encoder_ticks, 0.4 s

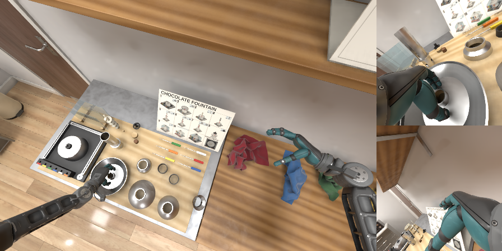R joints -38 37 27 116 117 -56 -4, 357 -309 424, -1 94 -34, 100 1 1, 96, tips 15 -12 123, 21 106 124, 4 106 125, -13 107 122. L joints 4 64 -72 81 -61 -19 136, 287 441 36, 0 0 -100, -100 9 0, 60, tips 15 -10 124, 24 -84 125, 6 -84 125, -10 -40 66. Torso joints 647. Base. Head 0 68. Camera 217 0 986, 37 0 -93, 0 -100 0
1611,2469,2357,3369,3382,1407,1999,96,15,-12,123,21,106,124,4,106,125,-13,107,122,2089,2780,1226,2966,1358,1831,3599,60,15,-10,124,24,-84,125,6,-84,125,-10,-40,66,647,0,0,2048,2047,2824

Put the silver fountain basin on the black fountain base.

1611,2469,2357,3369,3382,1407,1999,96,15,-12,123,21,106,124,4,106,125,-13,107,122,2090,2781,1225,2966,1360,1830,3597,50,15,-15,124,24,-79,125,6,-79,125,-10,-40,67,647,0,0,2048,2045,2824
